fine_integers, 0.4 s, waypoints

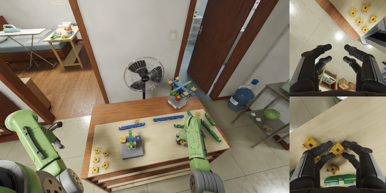R 501 -241 845, 0 0 -100, 17 99 0, 25, tips 18 -20 147, 18 20 147, -18 21 147, -18 -21 146. L 328 499 1045, 0 0 -100, -55 -84 0, 31, tips 18 24 146, 18 -23 146, -18 -24 147, -18 24 146. Base. Head 5 45. Camera 114 7 1676, 71 6 -70, 8 -100 0
50109,-24055,84498,-2628,-31260,60,2455,1843,-2039,14697,1842,2016,14659,-1842,2076,14687,-1842,-2062,14644,32753,49872,104521,-30097,8963,5,3115,1807,2378,14645,1842,-2337,14638,-1842,-2408,14655,-1842,2359,14645,0,0,0,789,7787

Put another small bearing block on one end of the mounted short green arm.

50101,-24013,84521,-2564,-31283,17,1248,1843,-1255,14699,1842,1422,14661,-1842,1375,14690,-1842,-1562,14644,32746,49866,104527,-30093,8962,10,3182,1807,2376,14650,1842,-2258,14630,-1842,-2418,14650,-1842,2332,14638,49,61,-4,789,7787
